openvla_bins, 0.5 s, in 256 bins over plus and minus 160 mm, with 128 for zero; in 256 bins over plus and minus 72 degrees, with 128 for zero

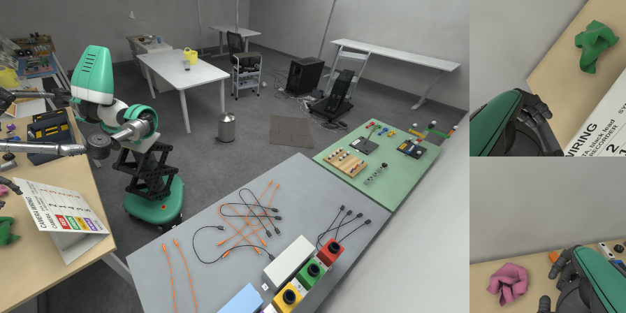R -1294 -124 1037, 0 97 23, -100 1 -5, 15, tips 17 26 107, 17 68 108, 6 44 74, -10 41 65, -22 39 59. L -878 161 762, 34 72 61, 75 -60 28, 48, tips 15 -15 124, 21 -78 125, 4 -78 125, -13 -79 122, -28 -81 109. Base. Camera 1748, 2 -74 -68

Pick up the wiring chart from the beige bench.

128 128 128 128 128 128 40 128 128 128 128 128 128 128 128 128 128 128 128 128 128 128 121 133 131 128 128 128 126 128 128 128 128 128 128 128 128 128 128 128 128 128 128 128 128 128 128
